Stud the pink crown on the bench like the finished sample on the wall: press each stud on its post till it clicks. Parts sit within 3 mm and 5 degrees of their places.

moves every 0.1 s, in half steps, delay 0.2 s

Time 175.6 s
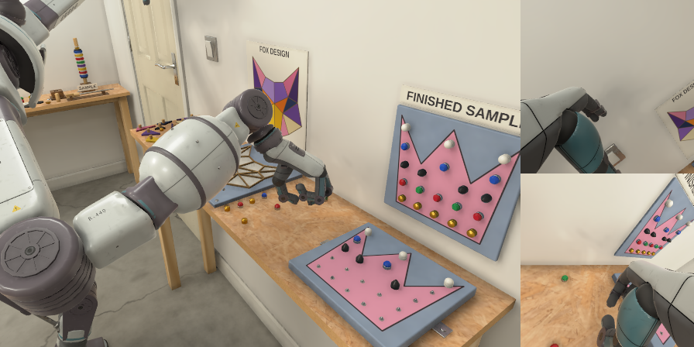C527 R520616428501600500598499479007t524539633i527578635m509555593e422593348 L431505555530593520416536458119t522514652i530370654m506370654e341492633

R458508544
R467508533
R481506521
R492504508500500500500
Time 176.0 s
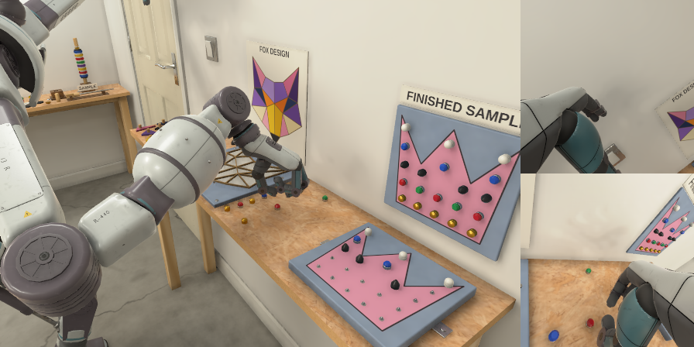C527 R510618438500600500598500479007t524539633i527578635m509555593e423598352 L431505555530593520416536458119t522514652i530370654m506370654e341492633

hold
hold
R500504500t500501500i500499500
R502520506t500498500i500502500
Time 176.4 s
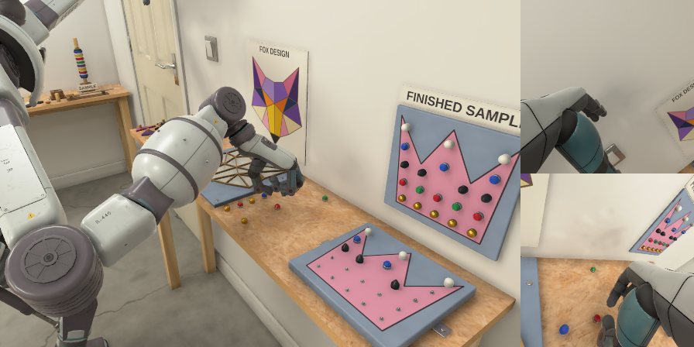C527 R509619439500600500598500479007t524539633i527578635m509555593e423599352 L431505555530593520416536458119t522514652i530370654m506370654e341492633

R502536510
R502540508
R500534504
R500524500
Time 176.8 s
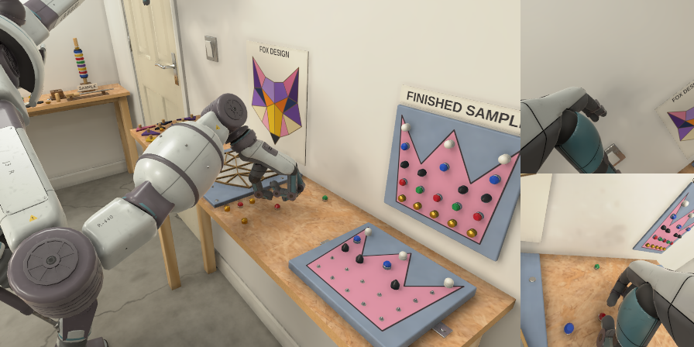C527 R510625441500600500598500479009t524537633i527579635m509555593e421601353 L431505555530593520416536458119t522514652i530370654m506370654e341492633

R500516500t500502500i500498500
R500510500t500506500i500495500
R500506500i500495500
Ri501495500
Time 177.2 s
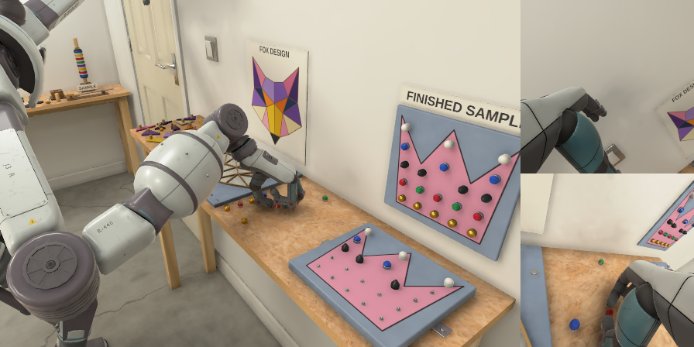C527 R510629441500600500598500479006t524539633i526577636m509555593e420603353 L431505555530593520416536458119t522514652i530370654m506370654e341492633

Rt500502500i501495500
Rt500499499i500498499
Rt501503498i501495497m500500497
R500500500t501508496i501492495m500499496
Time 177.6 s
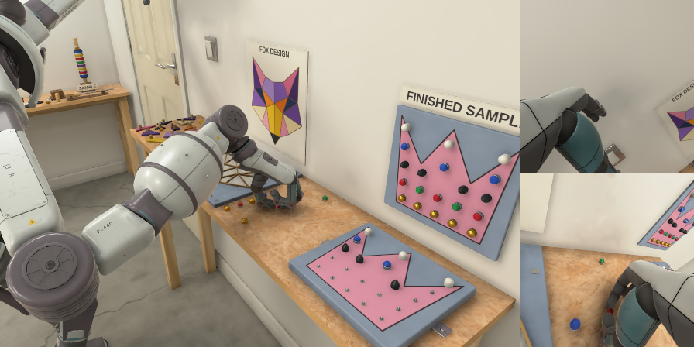C527 R510629441500600500598500479001t524542633i527573636m509555593e420603353 L431505555530593520416536458119t522514652i530370654m506370654e341492633

R500486500t501509496e508490496
R502470498t501510496i502490496m500500496
R509454484500504500500t501510496m500500496
R517450467500508502500t501507498i501493497m500500496
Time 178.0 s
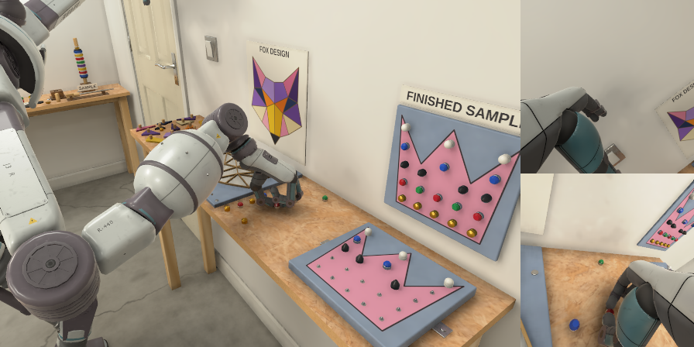C527 R510626441500600500598499479000t524543632i527572635m509554588e421601353 L431505555530593520416535458119t522514652i530370654m506370654e341492633

R527462441500514502500t501504499i500496498m500500496
R536480416500518500500m500500496
R542492404500522500500t501504498m500500496
R544498402500524500500t501505498m500500497e485472471
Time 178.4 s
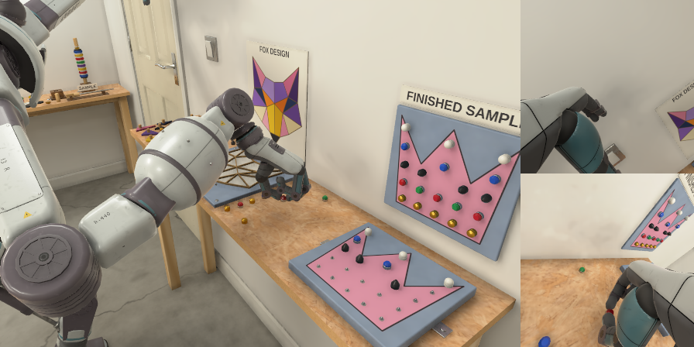C527 R516618429500600500595500470000t524543633i527572636m509554583e421596349 L431505555530593520416536458119t522514652i530370654m506370654e341492633

R546498402498524498500i501495497m500501498
R546500402498522498500t501506498i501494497m500501498
R544500404498522500500t501507497i502493496m500501499
R540500408498522500500t501508496i502492495m500501499
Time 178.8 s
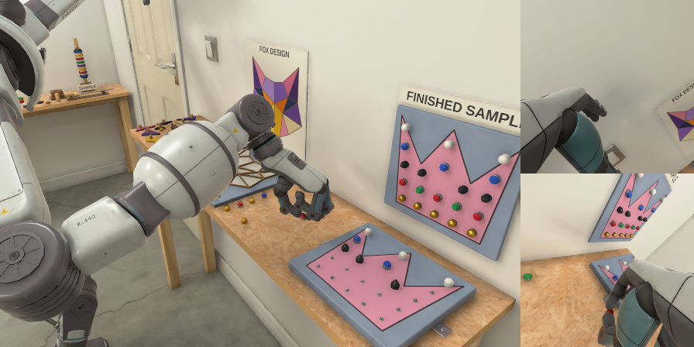C527 R525617407500600500589500454000t524543633i527572636m509555579e418591343 L431505555530593520416536458119t522514652i530370654m506370654e341492633

R535504422498518498500t501509496i502491495
R527512439498514498500t501510496i501490495
R518516459498510498500t501511496i501489495
R511518478
